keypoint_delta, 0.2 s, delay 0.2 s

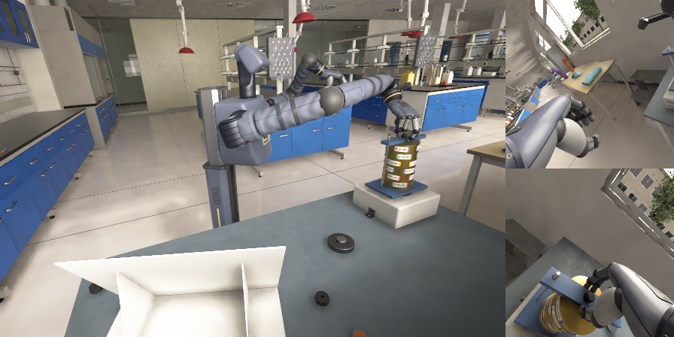R 547 268 896, 1 100 -3, 35 -3 -94, 28, tips 14 24 124, 24 66 126, 6 67 125, -10 43 55, -22 42 50. L 428 147 1318, 26 97 -3, -96 26 8, 24, tips 15 -27 124, 21 -66 126, 4 -66 125, -13 -67 122, -27 -69 109. Base. Camera 574, -2 38 93, 100 5 0

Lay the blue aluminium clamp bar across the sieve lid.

R500499498505500486495501514t503526492i498486496m500488495r500500500l501499500 L500500500495501501504499500t500501500m500501500r500500500l500499500 B500500500
